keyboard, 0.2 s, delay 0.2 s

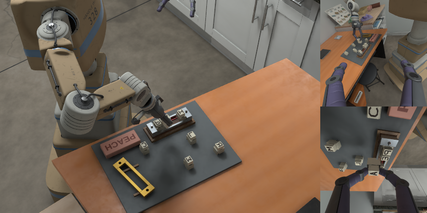R -3 1258 972, 39 88 25, -55 1 83, 19, tips 0 -18 145, 0 17 146. L 39 1108 1376, -33 54 -77, -83 23 51, 126, tips 0 75 146, 0 -74 147. Base. Camera 2137, -1 78 63, 100 2 0

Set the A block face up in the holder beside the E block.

R> d4 f17 w13 e1 x15 L> w1
